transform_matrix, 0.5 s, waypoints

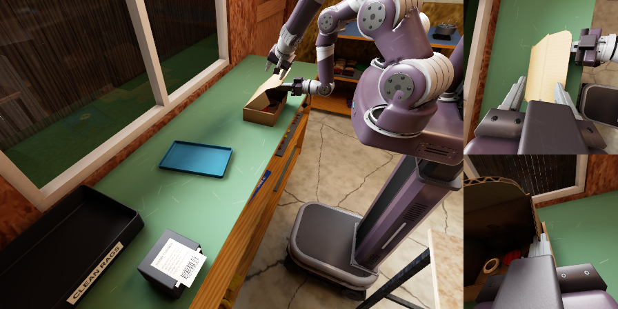R 480 -278 94, 98 -3 -19, -4 -100 -3, 2. L 472 -147 227, 34 -46 -82, -92 0 -38, 60. Base. Camera 203 791 648, 34 -65 -68, -90 -44 -4
right matrix: 0.184 -0.040 0.982 0.480 -0.036 -0.999 -0.034 -0.278 0.982 -0.029 -0.186 0.094; gripper: 0.002
left matrix: -0.176 -0.924 0.339 0.472 -0.890 0.002 -0.456 -0.147 0.421 -0.382 -0.823 0.227; gripper: 0.060
base: 0.000 0.000 0.000

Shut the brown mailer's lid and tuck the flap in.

right matrix: 0.191 -0.039 0.981 0.481 -0.031 -0.999 -0.034 -0.278 0.981 -0.024 -0.192 0.095; gripper: 0.003
left matrix: -0.134 -0.957 0.258 0.477 -0.886 -0.001 -0.463 -0.148 0.444 -0.291 -0.848 0.173
